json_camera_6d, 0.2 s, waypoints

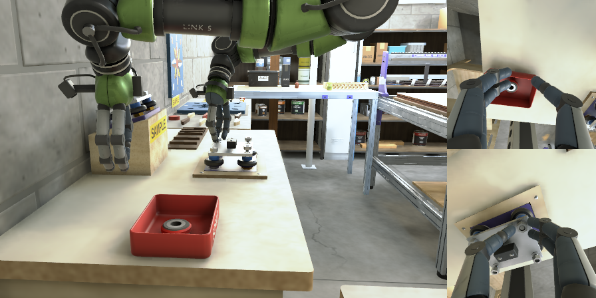R -16 -39 1065, 0 97 25, 37 -23 90, 19, tips 0 -18 145, 12 18 146, -12 18 146. L -170 14 634, 0 97 24, 0 -24 97, 32, tips 0 25 145, 12 -25 146, -12 -25 147. Base. Camera 291, 0 -97 -24
{"right": {"position": [-0.016, -0.039, 1.065], "rotation": [-0.929, -0.089, 0.360, 0.371, -0.231, 0.900], "gripper": 0.019, "thumb": [0.000, -0.018, 0.145], "index": [0.012, 0.018, 0.146], "middle": [-0.012, 0.018, 0.146]}, "left": {"position": [-0.170, 0.014, 0.634], "rotation": [-1.000, 0.003, -0.002, -0.002, -0.243, 0.970], "gripper": 0.032, "thumb": [0.000, 0.025, 0.145], "index": [0.012, -0.025, 0.146], "middle": [-0.012, -0.025, 0.147]}, "base": [0.000, 0.000, 0.000]}

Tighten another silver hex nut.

{"right": {"position": [-0.016, -0.040, 1.063], "rotation": [-0.977, 0.052, -0.205, -0.212, -0.233, 0.949], "gripper": 0.021, "thumb": [0.000, -0.019, 0.145], "index": [0.012, 0.019, 0.146], "middle": [-0.012, 0.018, 0.146]}, "left": {"position": [-0.170, 0.014, 0.634], "rotation": [-1.000, 0.003, -0.002, -0.002, -0.243, 0.970], "gripper": 0.032, "thumb": [0.000, 0.025, 0.145], "index": [0.012, -0.025, 0.146], "middle": [-0.012, -0.025, 0.146]}, "base": [0.000, 0.000, 0.000]}
